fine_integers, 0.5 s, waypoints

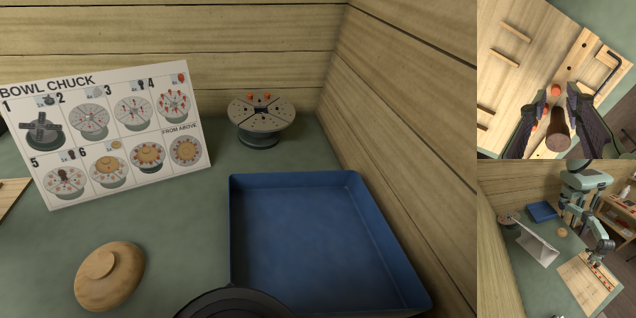R 395 667 919, 0 0 -100, -82 -57 0, 31. Base. Head -2 45. Camera 237 -3 1331, 71 -2 -71, -3 -100 0
39536,66690,91900,-27814,14559,22,3145,0,0,0,-345,7846

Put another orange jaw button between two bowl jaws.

39672,66764,90072,-27815,14559,18,2326,-1,1,0,-367,7859
